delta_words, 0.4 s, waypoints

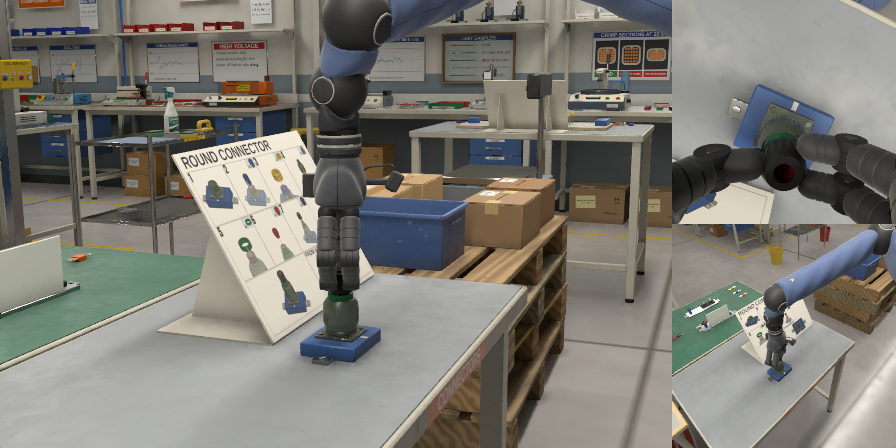R 3 305 1166, 0 100 -1, -7 -1 -100, 22, tips 0 -25 158, 15 19 161, -15 21 161. Camera 1246, 0 19 98, 100 2 0

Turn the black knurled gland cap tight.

R left 3 up 1 near 1 tipaway 1 cw 46 close 14t500508497i500491496m500491496
